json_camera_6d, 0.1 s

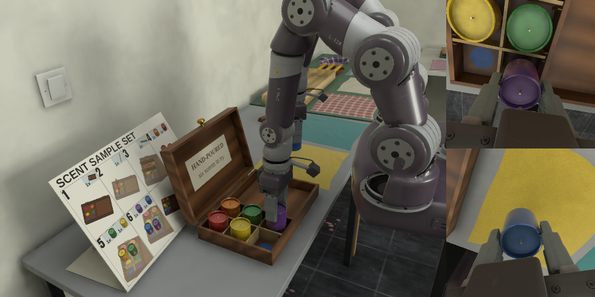R 233 -43 1215, 6 89 45, -12 -44 89, 51. L 136 157 939, 6 89 45, 51 -41 75, 51. Base. Camera 650, -6 -89 -45
{"right": {"position": [0.233, -0.043, 1.215], "rotation": [-0.991, 0.103, -0.081, -0.119, -0.444, 0.888], "gripper": 0.051}, "left": {"position": [0.136, 0.157, 0.939], "rotation": [-0.857, -0.187, 0.481, 0.513, -0.411, 0.754], "gripper": 0.051}, "base": [0.000, 0.000, 0.000]}

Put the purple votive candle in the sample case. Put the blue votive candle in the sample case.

{"right": {"position": [0.233, -0.043, 1.214], "rotation": [-0.991, 0.103, -0.081, -0.118, -0.443, 0.889], "gripper": 0.041}, "left": {"position": [0.137, 0.169, 0.946], "rotation": [-0.857, -0.188, 0.480, 0.513, -0.412, 0.753], "gripper": 0.041}, "base": [0.000, 0.000, 0.000]}
